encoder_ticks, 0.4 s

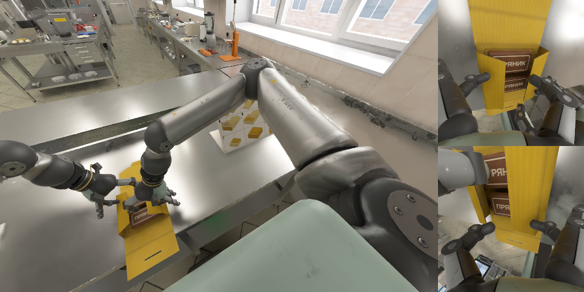R joints 100 16 -108 114 -48 0 -83, 412 95 73, -1 42 -91, 0 -91 -42, 56, tips 0 -36 132, 23 101 131, 0 38 133, -23 102 129. L joints 107 47 -117 113 -55 13 -113, 490 151 80, 0 -33 -94, 0 -94 33, 65, tips 0 40 137, 23 -103 129, 0 -43 137, -23 -102 129. Torso joints 728. Base. Camera 125 -37 604, 59 -32 -74, -48 -88 0
3182,2234,820,3347,1504,2046,1105,56,0,-36,132,23,101,131,0,38,133,-23,102,129,3269,2581,721,3338,1422,2199,766,65,0,40,137,23,-103,129,0,-43,137,-23,-102,129,728,0,0,2048

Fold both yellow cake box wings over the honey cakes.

3181,2234,819,3347,1505,2045,1105,52,0,-36,132,23,103,129,0,33,134,-23,102,130,3281,2514,722,3333,1374,2177,816,69,0,43,142,23,-102,129,0,-44,146,-23,-102,130,728,0,0,2048
